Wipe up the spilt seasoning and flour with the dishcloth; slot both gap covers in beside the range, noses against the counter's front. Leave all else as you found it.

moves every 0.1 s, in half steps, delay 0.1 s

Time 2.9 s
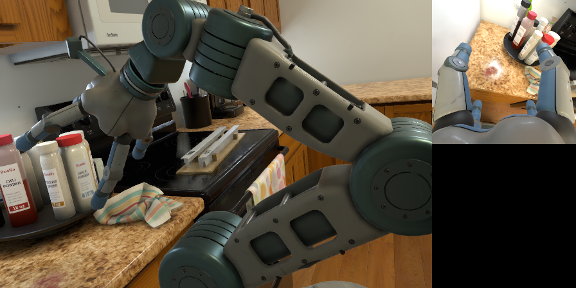C514 R444530386429557542567536565160t500407658i593500658m500593658r407500658e541536333

hold
B500500498
B500500492
B500500484
B500500475
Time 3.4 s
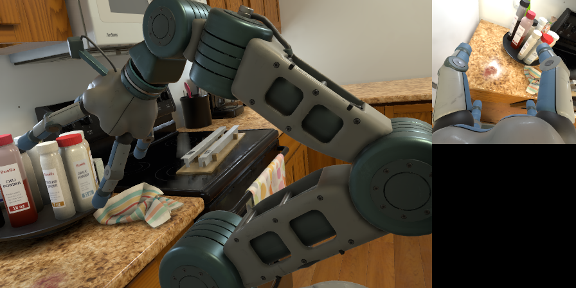C514 R445530388430557543568536564160t500407658i593500658m500593658r407500658e541536333

B500500468
B500500461
R501500503 B500500455
B500500448
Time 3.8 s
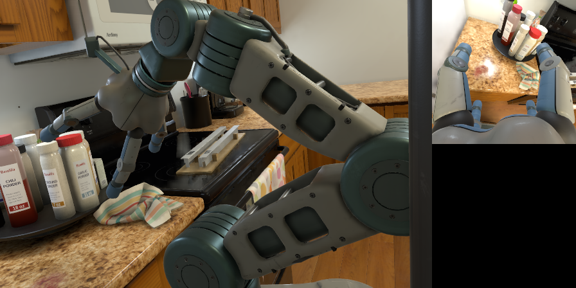C514 R449530397434557550574536557160t500407658i593500658m500593658r407500658e539536333

B500500442
B500500437
B500500432
B500500428
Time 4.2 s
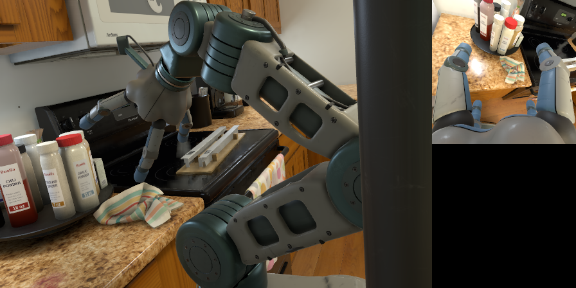C514 R462530416446557562584536541160t500407658i593500658m500593658r407500658e537536334

B500500424
B500500421
B500500419
B500500418
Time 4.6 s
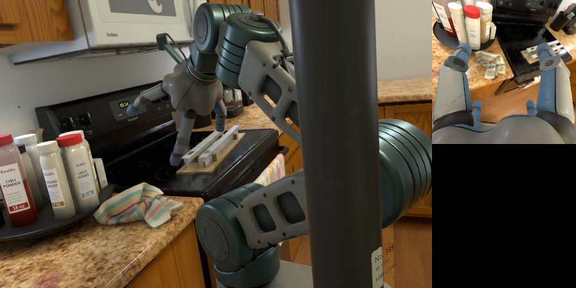C514 R478530431460557572591536522160t500407658i593500658m500593658r407500658e535536336

R502500501 B500500417
B500500416
B500500417
B500500419
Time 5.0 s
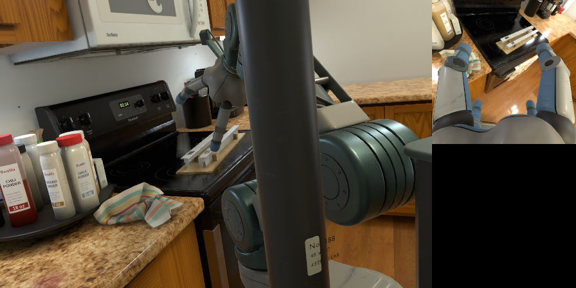C514 R505530446481557580593536496160t500407658i593500658m500593658r407500658e532536339

B500500422
B500500425
B500500428
B500500433
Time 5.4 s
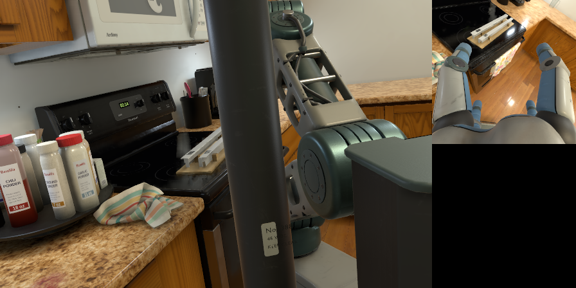C514 R529530452500557582590536475160t500407658i593500658m500593658r407500658e531536341

B500500438
B500500444
R498500499 B500500450
B500500457
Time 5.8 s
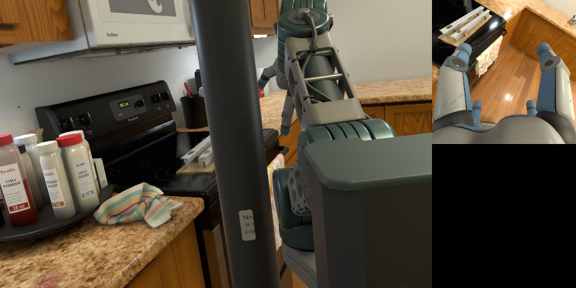C514 R545530453513557581585536461160t500407658i593500658m500593658r407500658e530536343

B500500464
B500500471
B500500478
B500500486
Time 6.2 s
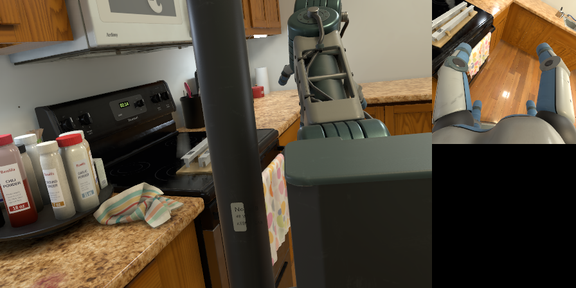C514 R556530452522557580580536453160t500407658i593500658m500593658r407500658e530536344

R497500501 B500500494
B507500499
B521500500
B536500500
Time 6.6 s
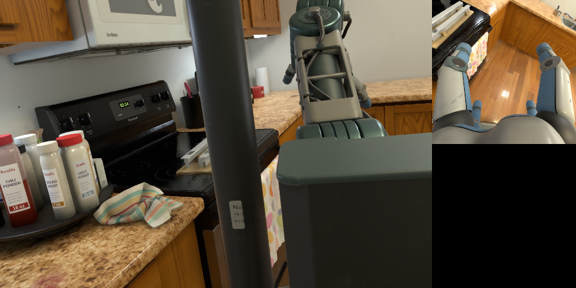C514 R558529453523556579579536451160t500407658i593500658m500593658r407500658e530536346

B547500499
B552500499
B551500499
B543500499
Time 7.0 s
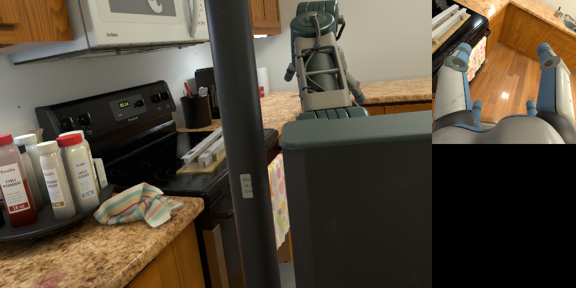C514 R563530474523557579579536451160t500407658i593500658m500593658r407500658e534536364

B530500499
B514500500
hold
hold
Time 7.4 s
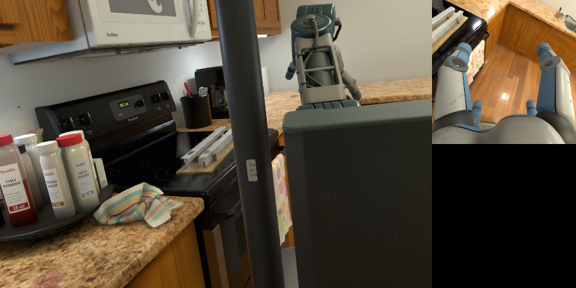C514 R566530485524557579579536451160t500407658i593500658m500593658r407500658e537536378

hold
hold
hold
R491504512499496502500
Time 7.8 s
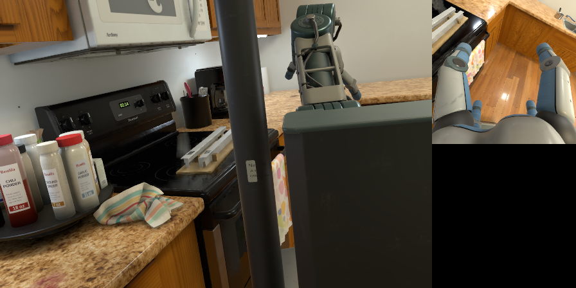C514 R565530484523557579579536451160t500407658i593500658m500593658r407500658e537536377

R479510526499492502500
R463520546499484504500
R446526561498476506500
R433534579497470507500
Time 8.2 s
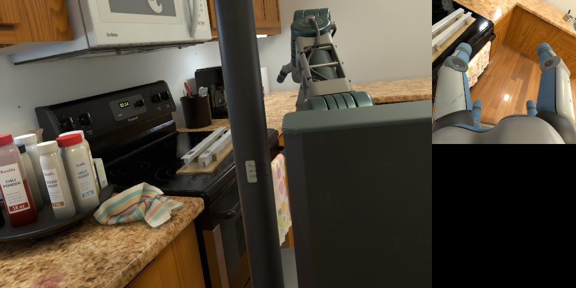C514 R559533491515558580582537457160t500407658i593500658m500593658r407500658e540533378

R420540589498466510500
R410540592498462510500e581444562
R407540588498460510500e563436574
R404540585497460512500e544432584
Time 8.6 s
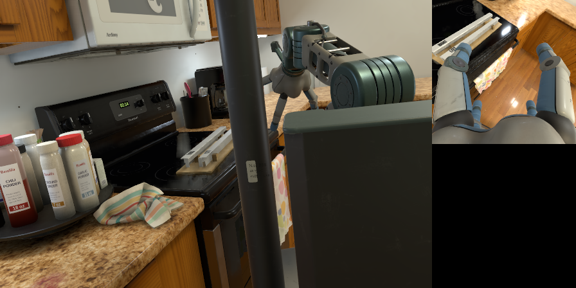C514 R539542512489560579589542480160t500407658i593500658m500593658r407500658e559519392

R404540581497458512500
R406538577497456514500
R405536572497456514500
R407534567497456514500
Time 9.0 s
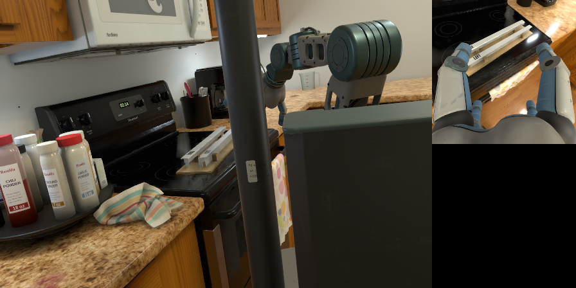C514 R521549527464561571588548502160t500407658i593500658m500593658r407500658e562509408

R412532560499458513500
R426528553499462513500
R436524542498468510500
R456516530499476508500
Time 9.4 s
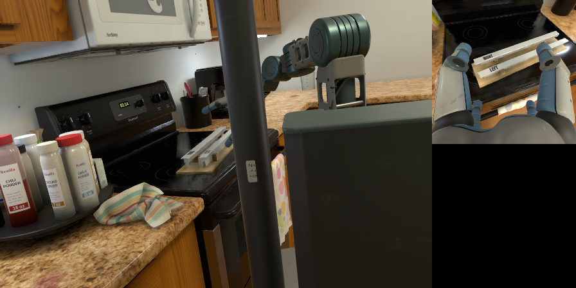C514 R501556539440559554579556527160t500407658i593500658m500593658r407500658e560503439

R474508518500484506500
R490504509500492504500
R497502503
hold
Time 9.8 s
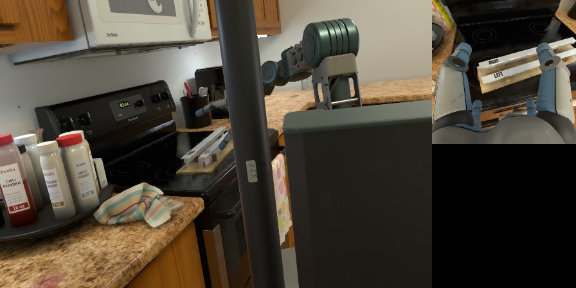C514 R497558541434557549575558532160t500407658i593500658m500593658r407500658e560504445

hold
hold
R499506504500496500500
R496512509500490500500
R493524517500482500500
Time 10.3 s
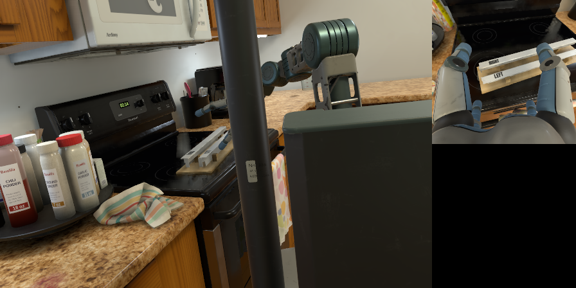C514 R496559542433557548574558534160t500407658i593500658m500593658r407500658e560505448

R489536522500476500500
R484546524500470500500
R481550527500468500500
R477550525500474500500
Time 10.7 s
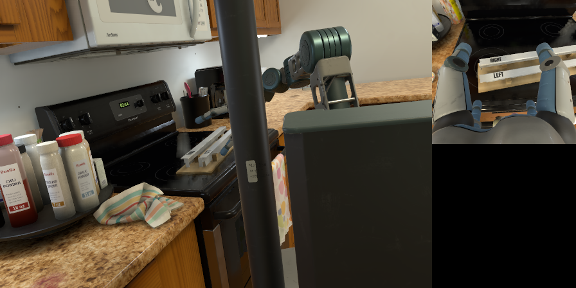C514 R494565545427558537568558545160t500407658i593500658m500593658r407500658e561509460

R472546521500482500500
R464536516501490503500
R460526514
R456516515500506500500
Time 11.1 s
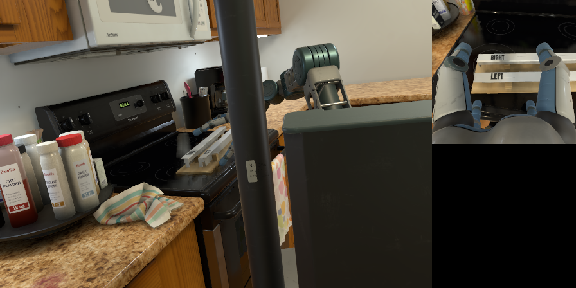C514 R487575550422557525560558555160t500407658i593500658m500593658r407500658e557517475

R451506515500510500500
R449502515500512500500
R447502516500516500500
R446502518502518501500
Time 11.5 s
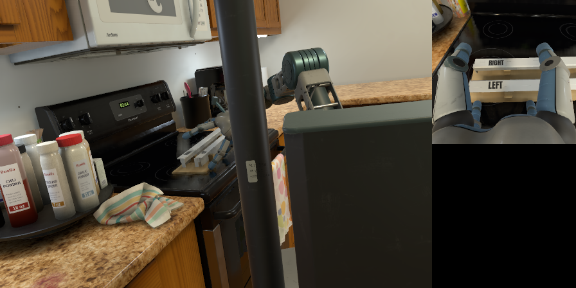C514 R477577554424558530564558550160t500407658i593500658m500593658r406500657e550517475

R443502519502516501500
R447502520502516501500
R447502520502518501500r502500501
R447500520502518501500
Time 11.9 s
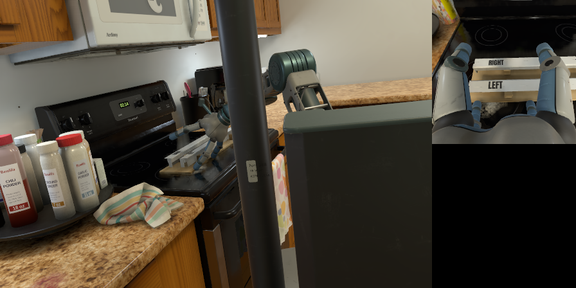C514 R466577558428558538569558543160t500407658i593500658m500593658r406500657e541517474

R446502522502516501500
R453502520503516499500
R461502517503514499500
R472502512502510501500
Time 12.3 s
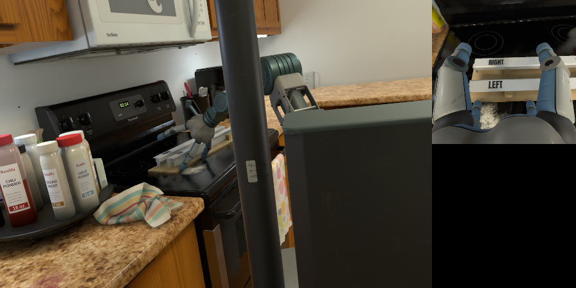C514 R456577562433558546574558535160t500407658i593500658m500593658r407500658e533518473

R481502510502508501500
R491500505
hold
hold
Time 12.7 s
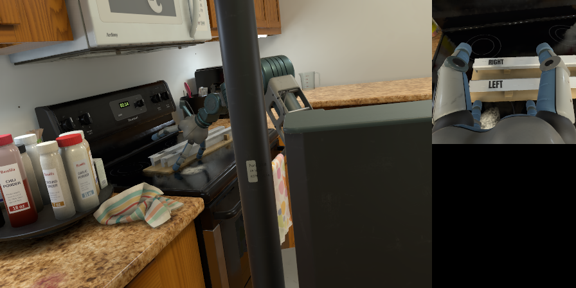C514 R453577563435558548575558532160t500407658i593500658m500593658r407500658e530519473

R499502502
R500502500t500502500i498500500m500498500r502500500
R502498494t500507503i490500504m500490504r510500504
R506492485t500515504i477500506m500476506r523500506
R513480473t500525505i462500506m500461506r539500506
